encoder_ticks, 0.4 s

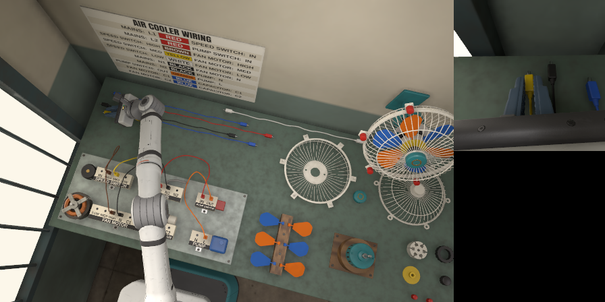R joints -19 60 50 62 67 80, 734 429 27, -6 84 -54, 100 8 1, 11. Torso joints 353. Base. Camera 359 -116 1255, 26 6 -96, 24 -97 0
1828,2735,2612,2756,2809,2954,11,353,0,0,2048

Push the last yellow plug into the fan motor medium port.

1799,2620,2649,2606,2778,2976,0,353,0,0,2048
